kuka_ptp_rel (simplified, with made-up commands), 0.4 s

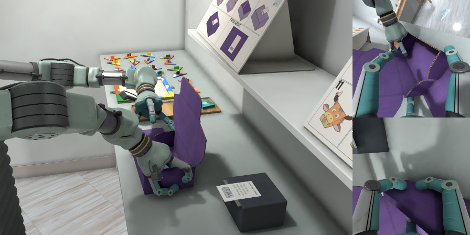R joints 100 7 -128 80 -136 57 109, 691 -36 781, 64 0 -77, -67 49 -56, 22, tips 0 -19 133, 16 9 133, -16 9 133. L joints 67 33 -60 48 -74 94 125, 632 156 843, 4 -94 -34, -87 14 -47, 135, tips 0 82 147, 45 -25 152, -79 -49 139. Torso joints 236. Base. Camera 558 -853 1386, 13 89 -44, 99 -14 1

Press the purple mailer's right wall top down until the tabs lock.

R: PTP_REL {A1 0.41, A2 0.22, A3 -0.25, A4 1.92, A5 -1.24, A6 1.78, A7 1.94}
R: GRIP(21.1)
R: SET_index({index_x 0.0, index_y 0.2, index_z -1.1})
R: SET_middle({middle_x -0.6, middle_y 0.8, middle_z -1.1})
L: GRIP(119.1)
L: SET_thumb({thumb_x 0.0, thumb_y -3.3, thumb_z 1.2})
L: SET_middle({middle_x -1.3, middle_y -0.5, middle_z -1.0})
